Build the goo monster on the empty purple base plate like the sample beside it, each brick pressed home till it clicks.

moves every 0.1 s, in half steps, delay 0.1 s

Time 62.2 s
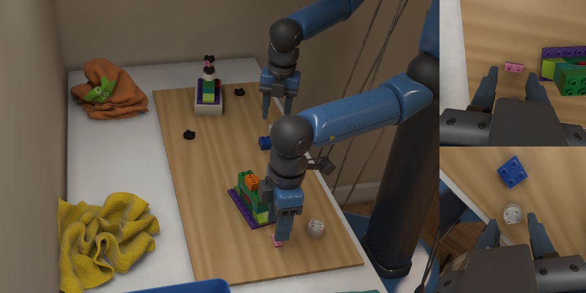C538 R547692534500600500403500523043e602621591 L539693437500600500483500599044e610623472

L503536502
L500532500
L498524499
L500516500
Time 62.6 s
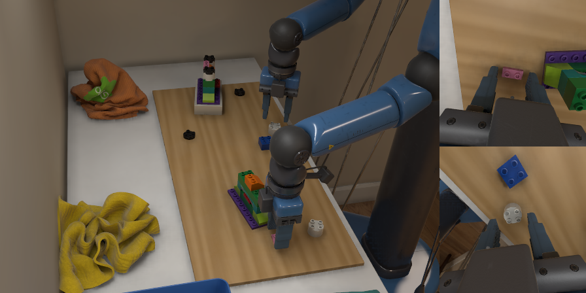C538 R547692534500600500403500523043e602621591 L540701438500600500483500598044e610623472

hold
hold
L500498500500500500460
L500500500500500500460
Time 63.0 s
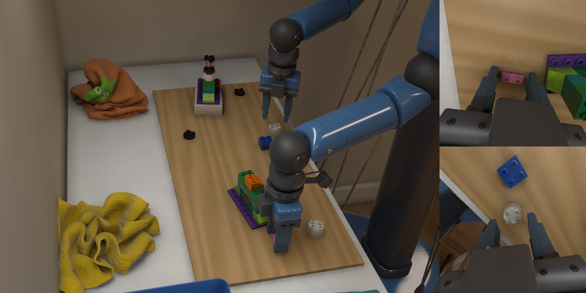C538 R547692534500600500403500523043e602621591 L540703438500600500483500598044e609623471

L498500499500500500460
hold
hold
L502500501500500500469
hold
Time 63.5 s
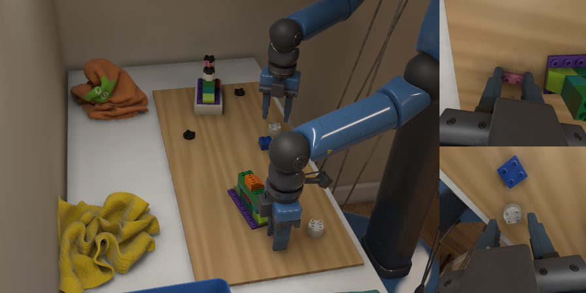C538 R547692534500600500403500523043e602621591 L540703438500600500483500598031e609623471

hold
hold
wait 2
L500482500
L499462502
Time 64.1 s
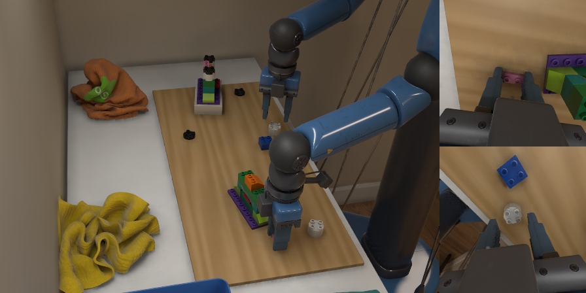C538 R547692534500600500403500523043e602621591 L540703438500600500483500598031e609623471

L496438505500498500500
L492418514500496500500
L479410542500490500500
L465416569500482500500
